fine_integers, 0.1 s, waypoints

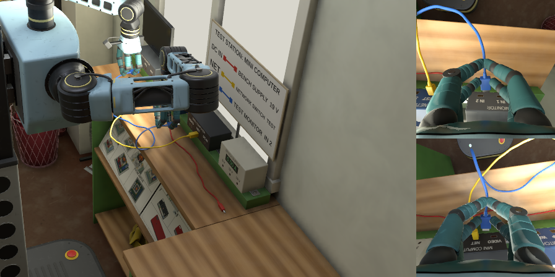R 394 -32 88, -6 0 -100, 12 99 0, 0, tips 19 -3 131, 19 6 132, -19 14 131, -19 -14 131. L 406 298 82, -3 0 -100, -6 100 1, 0, tips 19 2 131, 19 -7 131, -19 -15 131, -19 14 130. Base. Camera -293 -1398 1168, 42 69 -59, 88 -46 10
39357,-3154,8822,-1861,-30762,12,0,1912,-255,13108,1857,616,13159,-1857,1442,13062,-1857,-1417,13086,40627,29752,8235,900,-31137,-69,0,1861,166,13104,1857,-717,13138,-1857,-1458,13063,-1857,1412,13005,0,0,0

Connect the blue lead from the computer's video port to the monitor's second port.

41859,-2094,6646,-65,-30876,4,0,1843,3477,9725,1857,-4188,7758,-1857,-3455,8346,-1857,3499,8346,42011,29301,6628,-1139,-31121,-78,27,1840,-3566,9721,1857,4064,7846,-1857,3389,8384,-1857,-3333,8453,51,31,0
